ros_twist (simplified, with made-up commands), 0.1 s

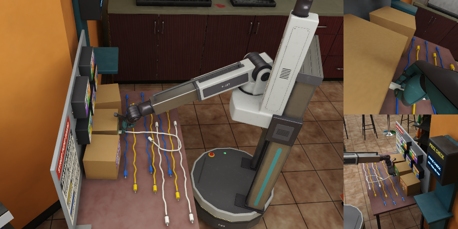R 702 325 804, 23 27 -93, 27 -94 -21, 9, tips 15 35 122, 23 59 122, 6 59 123, -8 29 64, -17 31 56. Base. Camera 137 1498 2095, 17 -73 -66, -96 -29 6

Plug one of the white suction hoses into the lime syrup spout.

twist: {linear: {x: 0.045, y: 0.012, z: 0.009}, angular: {x: 0.00, y: 0.00, z: 0.00}}
gripper: {position: 0.000}
thumb: {thumb_x: 0.000, thumb_y: 0.000, thumb_z: 0.000}
index: {index_x: 0.000, index_y: 0.000, index_z: 0.000}
middle: {middle_x: 0.000, middle_y: 0.000, middle_z: 0.000}
ring: {ring_x: 0.000, ring_y: 0.000, ring_z: 0.000}
little: {little_x: 0.000, little_y: 0.000, little_z: 0.000}
cmd_vel: {linear: {x: 0.000, y: 0.000}, angular: {z: 0.00}}
